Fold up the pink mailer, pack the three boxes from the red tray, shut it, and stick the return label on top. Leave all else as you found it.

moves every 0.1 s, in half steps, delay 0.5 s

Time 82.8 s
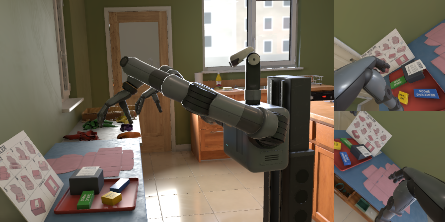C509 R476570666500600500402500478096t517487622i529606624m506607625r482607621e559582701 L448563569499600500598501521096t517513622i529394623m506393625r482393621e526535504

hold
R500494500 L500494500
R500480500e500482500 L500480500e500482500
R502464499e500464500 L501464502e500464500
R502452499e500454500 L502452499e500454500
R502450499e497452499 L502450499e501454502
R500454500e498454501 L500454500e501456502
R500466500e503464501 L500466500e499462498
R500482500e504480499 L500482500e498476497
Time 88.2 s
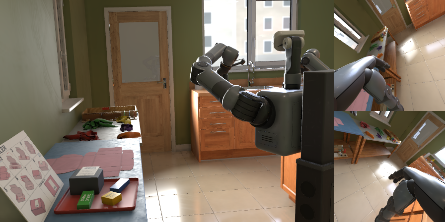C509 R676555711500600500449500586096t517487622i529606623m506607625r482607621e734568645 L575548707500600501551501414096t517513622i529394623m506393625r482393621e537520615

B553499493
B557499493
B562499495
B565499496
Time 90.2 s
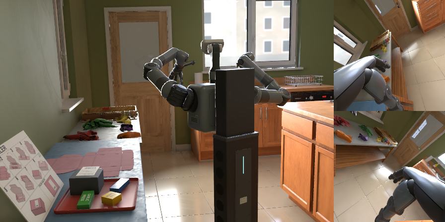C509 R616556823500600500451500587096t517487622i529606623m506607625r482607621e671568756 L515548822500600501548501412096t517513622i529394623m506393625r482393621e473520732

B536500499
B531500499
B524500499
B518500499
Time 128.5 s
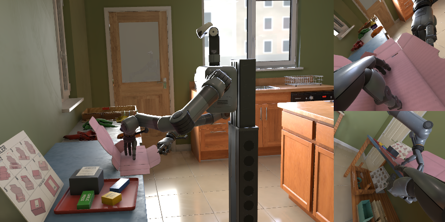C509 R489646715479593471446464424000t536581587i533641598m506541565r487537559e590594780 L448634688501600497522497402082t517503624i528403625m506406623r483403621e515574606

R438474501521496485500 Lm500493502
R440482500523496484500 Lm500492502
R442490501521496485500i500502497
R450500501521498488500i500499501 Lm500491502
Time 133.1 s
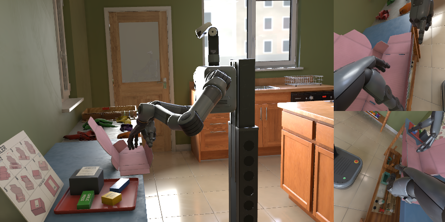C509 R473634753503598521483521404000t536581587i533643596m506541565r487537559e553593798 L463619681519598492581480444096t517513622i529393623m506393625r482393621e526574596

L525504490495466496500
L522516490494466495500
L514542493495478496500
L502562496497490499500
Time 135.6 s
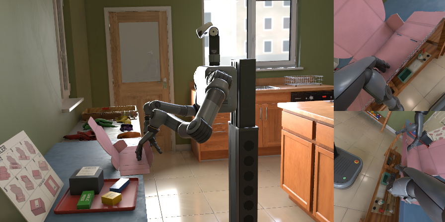C509 R469633753503598520487521403000t536581587i533643596m506541565r487537559e548592798 L473630677523597498597477494096t517513622i529393623m506395625r482393621e534583599

R446488457498480501500 Lm500488498
R460492448499482498500i500502499
R475496442499484498500i500503497
R488500440500488500500i501504495
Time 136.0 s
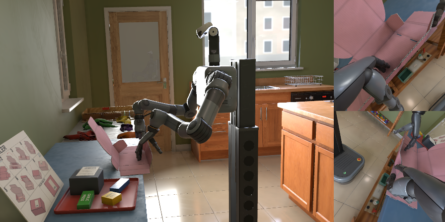C509 R455630752499598522504522402000t536581587i533642597m506541565r487537559e531590795 L473630677523597498597477494096t517513622i529393623m506394625r482393621e534583599

R503504444500492500500i501504495 Lm500488498
R514508449498492501500i500504495
R522510461498492501500i500502497
R519510475i500502497 Lm500487498
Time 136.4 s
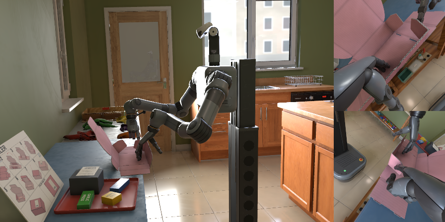C509 R447628741497598521518521404000t536581587i533642598m506541565r487537559e519588788 L472630677523597498597477494096t517513622i529393623m506394625r482393621e534583599

hold
R490502510i500499501
R468494534502504499500i500497504
R460492559502506499500i499494507 Lm500487497
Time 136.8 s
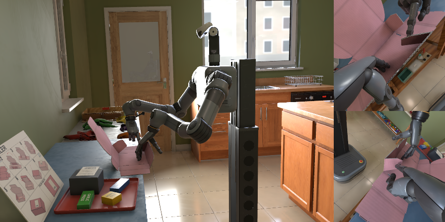C509 R450629730495598520524521405000t536581587i534646593m506541565r487537559e518590785 L473630677523597498597477494096t517513622i529393623m506394625r482393621e534583599

R470496574499504498500i499493508
R484500562i500498503
R491502530500500500500i500501499
R495502506i500502497
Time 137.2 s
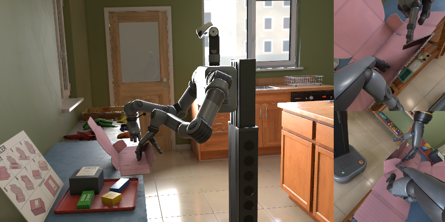C509 R448629732495598521523521405000t536581587i534645593m506541565r487537559e517589785 L473630677523597498597477494096t517513622i529393623m506393625r482393621e534583599

Lm500487498
hold
hold
R496504501
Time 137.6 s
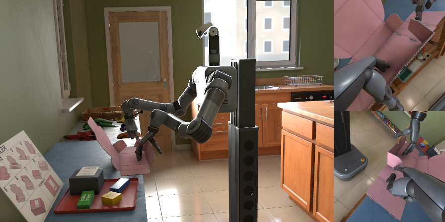C509 R445628744496598520521521405000t536581587i533641599m506541565r487537559e517587790 L473631677523597498597477494096t517513622i529393623m506393624r482393621e534583599

R493506500
hold
hold
hold
R517508532497516499500e537514516
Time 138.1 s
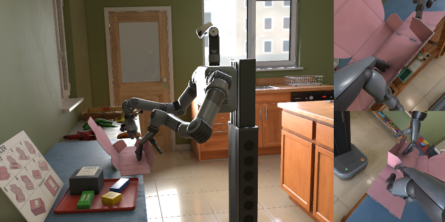C509 R445628744495598521522521405000t536581587i533642597m506541565r487537559e517587790 L473630677523597498597477494096t517513622i529393623m506393624r482393621e534583599

R537514565494530499500
R547516579493536500500
R546516578493536500500 Lm500486498
R544520572492536498500
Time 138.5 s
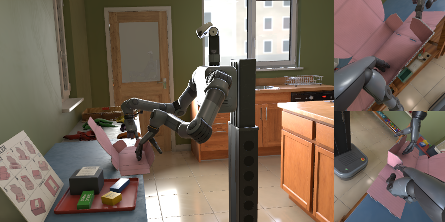C509 R444628744495598521522521405000t536581587i533642597m506541565r487537559e517587789 L473630677523597498597477494096t517513622i529393623m506393624r482393621e534583599

R542524566490534500500
R541530557488534501500
R541534549488532503500 Lm500486498
R540540541486532505500
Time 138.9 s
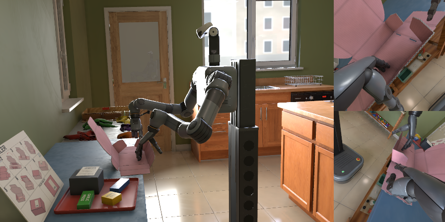C509 R454631759500599516497516401000t536581587i533642596m506541565r487537559e534590797 L473630677523597498597477494096t517513622i529393623m506393624r482393621e534583599

R537546533483532504500e577514474
R526556516485526506500
R510562500487522506500
R493552486491516504500
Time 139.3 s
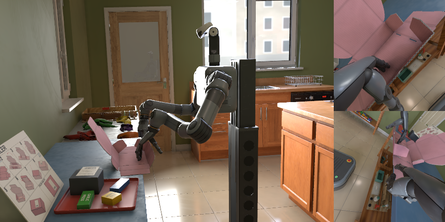C509 R464636771501600507472507404000t536581587i533642596m506541565r487537559e553592799 L473630677523597498597477494096t517513622i529393623m506393625r482393621e534583599

R479534476494508502500
R468516471
R465502470
R475486481500500500500
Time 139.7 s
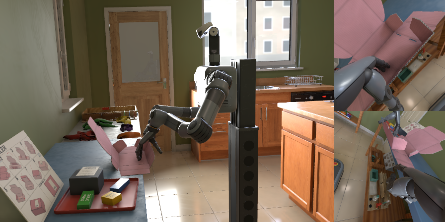C509 R470647775497600496452495412000t536581587i533642596m506541565r487537559e566595793 L473630677523597498597477494096t517513622i529393623m506393625r482393621e534583599

R486472490 Lm500486497
R484464494498496501500i500501500
R476460492495492503500i500501500
R460456488492486503500i500503498
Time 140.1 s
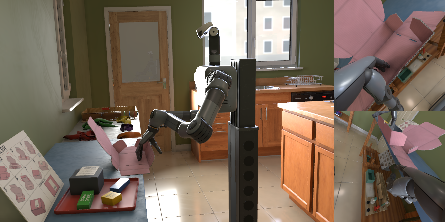C509 R465651769496600493449492414000t536581587i533642596m506541565r487537559e563597790 L473630677523597498597477494096t517513622i529393623m506393625r482393621e534583599

R454458486491480501500i500502497
R452458479489472502500i501504494 Lm500490498
R452460472488468503500i501505494 L501520497
R452462465488466503500 Lm500493499
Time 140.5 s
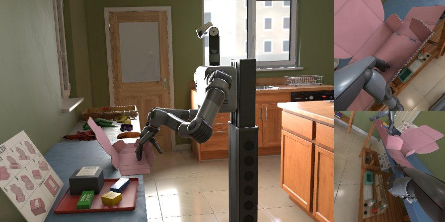C509 R462643767495599491452490413000t536581587i533642597m506541565r487537559e560597792 L473630677523597498597477494096t517513622i529393623m506391624r482393621e534583599

R453464459489466502500i501504494 Lm500495499
R455470456490466500500i501504494 Lm500496500
R460474455490468500500i501504494 Lm500497500
R475484471494480499500i500501498 Lm500497501
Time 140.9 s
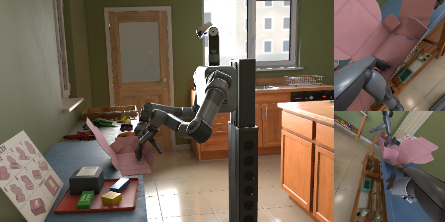C509 R453634763495598483471483406000t536581587i533643597m506541565r487537559e546595794 L472630677523597498597477494096t517513622i529393623m506388623r482393621e534583599

R490496490i500498502 Lm500498501
R497502499500500500500i499494507 Lm500498501
R497502499i499492510 Lm500499501
R497502499500500500500i499493509 Lm500500501
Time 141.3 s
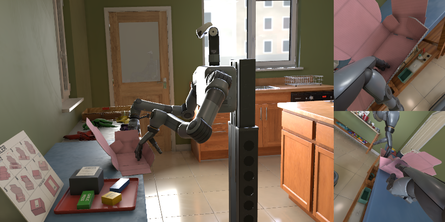C509 R444627754499597475496475403000t536581587i534646592m506541565r487537559e528591792 L472630677523597498597477494096t517512622i529393623m506388623r482393621e534583599

Ri499495506 Lm500501501
Ri500501499 Lm500501501
Ri501507491 Lm500501501
Ri501507492 Lm500502502
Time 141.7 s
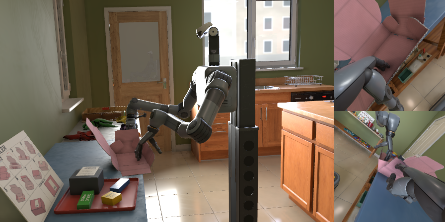C509 R443626752500597474499474403000t536581587i533641598m506541565r487537559e526590791 L472630677523597498597477494096t517513622i529393623m506389624r482393621e534583599

Ri501508490 Lt501492502
Ri501510487 Lt502483502
Ri501509488 Lt503472503
Ri501505493 Lt505464501
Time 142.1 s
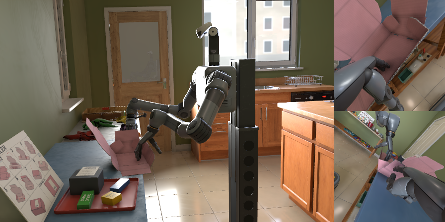C509 R443626752500597474499474403000t536581587i533638602m506541565r487537559e526590791 L472630677523597498597477494096t517513622i529393623m506390624r482393621e534583599

Ri500498503 Lt505463496
Ri499494508 Lt505464492
Ri499492511 Lt504472491
Ri499490512 Lt504472487m500502501
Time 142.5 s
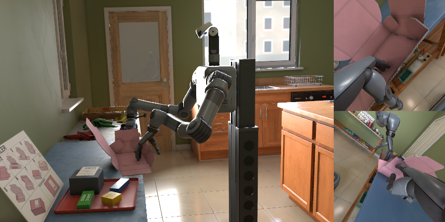C509 R443626752500597475499475403000t536581587i534649588m506541565r487537559e526590791 L472630677523597498597477494087t519496625i529393623m506390624r482393621e534583599

Ri499490510 Lt504474485
Ri500497503 Lt504476483
Ri501505494 Lt503482487
Ri501507492 Lt501493496
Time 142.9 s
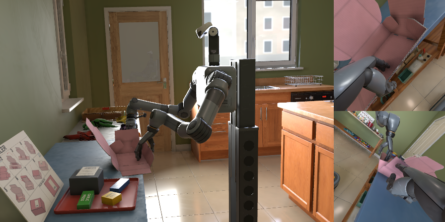C509 R443626752500597474499474403000t536581587i533644595m506541565r487537559e526590791 L472630677523597498597477493044t525452619i529393623m506390624r482393621e534583599

Ri501507492 Lt499504502
Ri501509489
Ri501510487 Lt498511506
Ri501508489 Lt497518508
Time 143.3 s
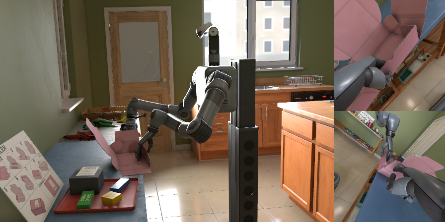C509 R443626752500597474499474403000t536581587i533637603m506541565r487537559e526590791 L473631677523597498597477493026t528433610i529393623m506388623r482393621e534583599

Ri500503496 Lt497521509
Ri499496506 Lt498512505
Ri499492511 Lt500497499
Ri499490513 Lt501489496
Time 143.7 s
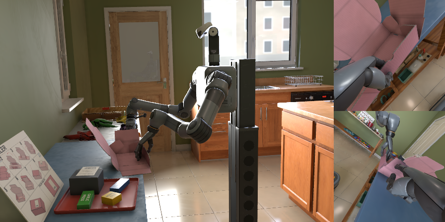C509 R443626752500597474499474403000t536581587i534647591m506541565r487537559e526590791 L472631677523597498597477493030t527438613i529393623m506390624r482393621e534583599

Ri499491510
Ri500496504 Lt502490495
Ri501505494 Lt502488493
Ri501505494 Lt502489493
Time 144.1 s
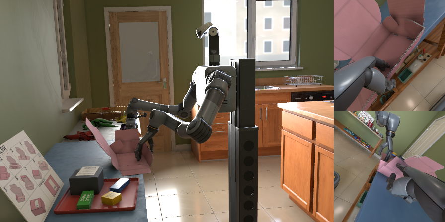C509 R443626752500597474499474403000t536581587i534645594m506541565r487537559e526590791 L472631677523597498597477493047t525455620i529393623m506390624r482393621e534583599

Ri501504494 Lt501491494
Ri501504494 Lt501495495
Ri501507491 Lt500498497
Ri501508491 Lt500501498
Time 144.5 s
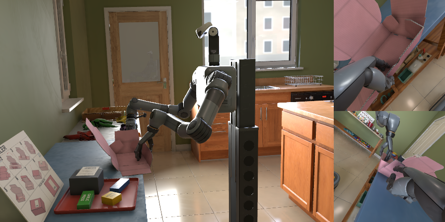C509 R443626752500597474499474403000t536581587i533638602m506541565r487537559e526590791 L472631677523597498597477493036t526444616i529393623m506390623r482393621e534583599

Ri500504496
Ri500500501
Ri499494507 Lt499506508
Ri499493508
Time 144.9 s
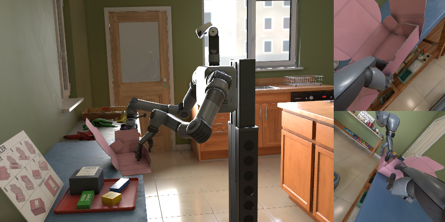C509 R443626752500597475499475403000t536581587i533643595m506541565r487537559e526590791 L472631677523597498597477493032t527440612i529393623m506389623r482393621e534583599

Ri499494507 Lt499504507
Ri499495505 Lt500500501
Ri500499501 Lt500497497
Ri500503496 Lt499504499
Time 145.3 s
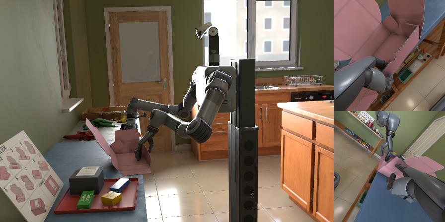C509 R443626752500597474499474403000t536581587i534645594m506541565r487537559e526590791 L472631677523597498597477493035t527443614i529393623m506390623r482393621e534583599

Ri501509490 Lt498511501
Ri501511487 Lt498513502
Ri501510487 Lt501497497
Ri501506491 Lt502490496
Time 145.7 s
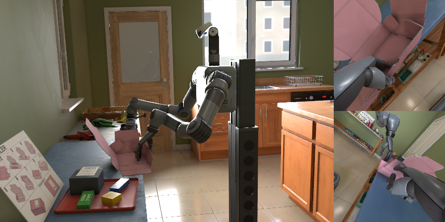C509 R443626752500597474499474403000t536581587i533637602m506541565r487537559e526590791 L472631677523597498597477493038t526446619i529393623m506390624r482393621e534583599

Ri500501498 Lt502489497
Ri500498503 Lt501492498
Ri499494508 Lt501489496
Ri499490512 Lt502487493
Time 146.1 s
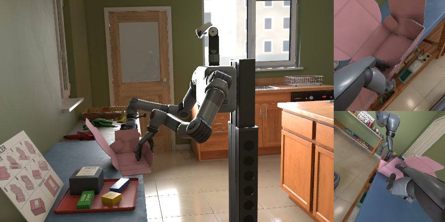C509 R443626752500597474499474403000t536581587i534648590m506541565r487537559e526590791 L472631677523597498597477493047t524455619i529393623m506390624r482393621e534583599

Ri499489513 Lt502488492
Ri499489511 Lt501494495
Ri499495505 Lt500500498
Ri500503496 Lt499506500
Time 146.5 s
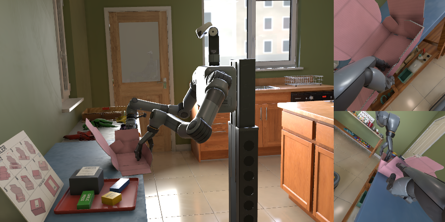C509 R443626752500597474499474403000t536581587i534647591m506541565r487537559e526590791 L472631677523597498597477493037t526445617i529393623m506389624r482393621e534583599

Ri501510490
R492496491500498500500t495469527i496466517m500503531r501501531 Lt499507505
R480484475500490500500t484435536i493432522m500544559r498538560 Lt499504505
R471474461500486500500t484441529i493429514m500547552r497551555 Lt499501505
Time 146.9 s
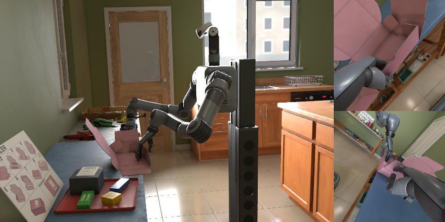C509 R443626752500597474499474403000t536581587i532633606m506541565r487537559e526590791 L472631677523597498597477493032t527439613i529393623m506389623r482393621e534583599

R468470457500484500500t487458512i495451497m500540525 Lt500498501
R471472457500484500500t492479502i499487498m500514503r498519505 Lt500497498
R479482473500490500500t495488500i501516503m500506501r500505500 Lt501495495
R490494490i502525504 Lt500500498
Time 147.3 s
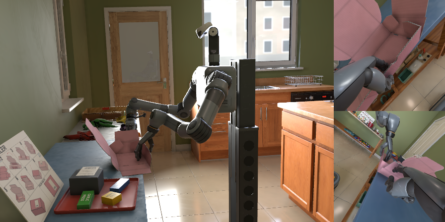C509 R441625750501597474502474403003t532554612i529603622m506545600r488539594e523590790 L472631677523597498597477494039t526447617i529393623m506390624r482393621e534583599

Ri502519502
Ri501509500 L497502499500500500500t500500498
Lt500498497
Lt501495496
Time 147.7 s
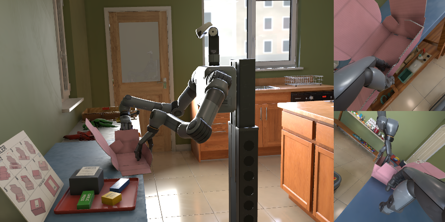C509 R436619742503597475512474404047t518511624i525565623m506585624r484584621e514586786 L472631677523597498597477493038t526446617i529393623m506390624r482393621e534583599

Rm500499500 Lt501491493
Lt502488492
L500502500t502487493
L500502500t502489496
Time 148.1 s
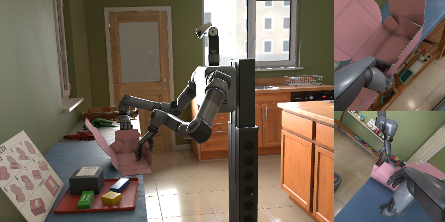C509 R435619742503597474512474404061t517508624i527584625m506587625r484585621e514586786 L471631677521598498598479494037t526446615i529393623m506392625r482393621e534583599

R498498497500498500500 L500504500499500496500t501494500
R491490487500494500500m500499499 L502514499502500492500t499503506
R484480472500490500500 L503522498502500489500
R477476463502486499500 Lt498512505
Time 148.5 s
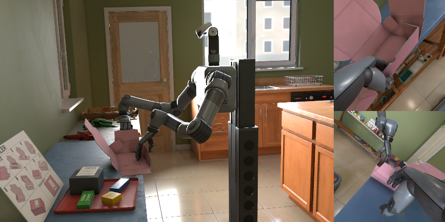C509 R436619742503597474512474404061t517508623i527585625m506586625r484585621e514586786 L472630677522598498597478493030t527438611i529393623m506391625r482393621e534583599

R475474456502486499500 L506522498t498512502
R487480453500492500500 Lt498514503
R503486452m500501500 L508522497499500488500t499502499
R510492454 Lt500495498
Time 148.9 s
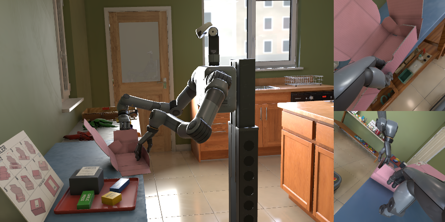C509 R434616738505597474517474405060t517508623i527585625m506584624r484585621e510585785 L471630677523597499597477494030t527439616i529393623m506391624r482393621e534583599

R504496473m500502501 Lt501493498
hold
Lt501495498
L497502499500500500500t501492496
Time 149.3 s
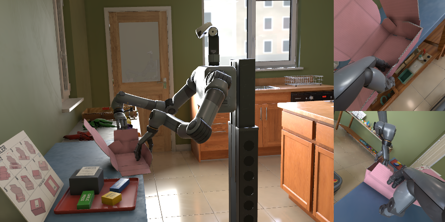C509 R432612729506597475522474406060t517508623i527585625m506584624r484585621e505582780 L471631677522597499597478494042t525451618i529393623m506391624r482393621e534583599

Lt501491494
hold
Lt501497496
Lt500500498
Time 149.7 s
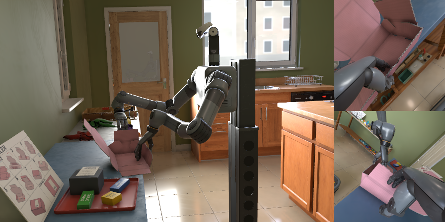C509 R433611726506597475522474406060t517508623i527585625m506585625r484585621e505583779 L471631677522597498597478494037t526446617i529393623m506391624r482393621e534583599

Lt500503499
R502500489m500501499 L503512498502500492500t499504501
R504498478 L508520497501500487500t499505503
R507498464 L511522498499500488500t499505505
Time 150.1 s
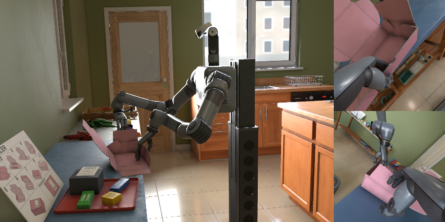C509 R433611726506597475522474406060t517508623i527585625m506585625r484585621e505583779 L471631677521598498598479494030t527439612i529393623m506392625r482393621e534583599

R509504453 L508522497499502488500t500502504
R508516451 Lt500499502
R505514468 Lt500498500
R500508490m500502501 Lt500498499
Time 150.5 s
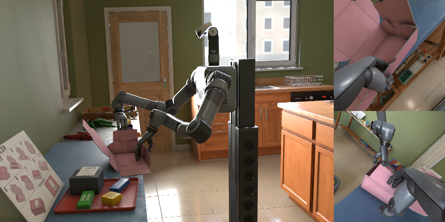C509 R433611724506597475522474406060t517508623i527585625m506585624r484585621e505584778 L471630677523597499597477494035t526443613i529393623m506391624r482393621e534583599

hold
R497502499 L497502499500500500500
hold
hold
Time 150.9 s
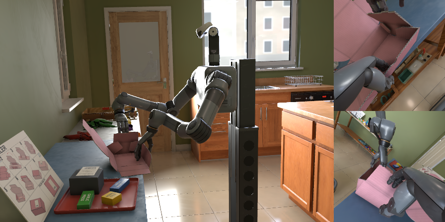C509 R435612715506597475522474406060t517508623i527584625m506585624r484585621e506585775 L471631677523597498597477493036t526445617i529393623m506391624r482393621e533583599

Rm500499500
Lt500499499
Lt501497497
Rm500501500 Lt500498497
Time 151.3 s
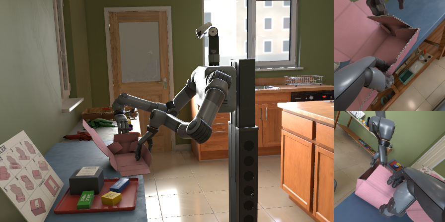C509 R435613715506596474522474406061t517508623i527585625m506586625r484585621e506586775 L470631677521598498598479493035t526444616i529393623m506392625r482393621e534583599

R499504496 L503506501501500494500
R501510487 L509514499500500490500t500498497
R503518479 L511518498499500488500t501496496
R503530476 L511520498t501495496
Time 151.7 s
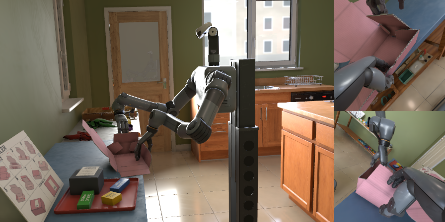C509 R435612715506597474522474406060t517508623i527585625m506585625r484585621e506585775 L471630677522598498597478493035t526444615i529393623m506392625r482393621e534583599

R503538479 Lt501495499
R501540487 Lt500497501
R498538494i500501500m500499500
R498538497
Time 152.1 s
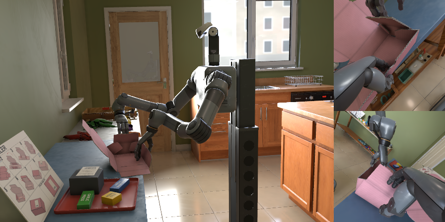C509 R436614713506596474522474406060t517508623i527584625m506585625r484585621e506586774 L471630677523597498597477494035t526442613i529393623m506389624r482393621e533583599

R498536497i500499500 Lt499504503
R499536496m500497501 Lt498508505
Ri500499501 Lt499507503
Ri500499501 Lt500502500
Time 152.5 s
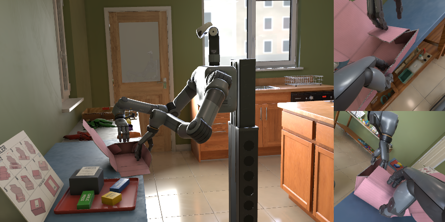C509 R436619710506596473522473406062t517508623i527586625m506587624r484585621e507587772 L472631677522597498597477494033t526440613i529393623m506388623r482393621e534583599

Rm500497501 Lt500498499
Ri500499501m500497502
Rm500496502
R493504497500500500500i500499501 L493504497500500500500
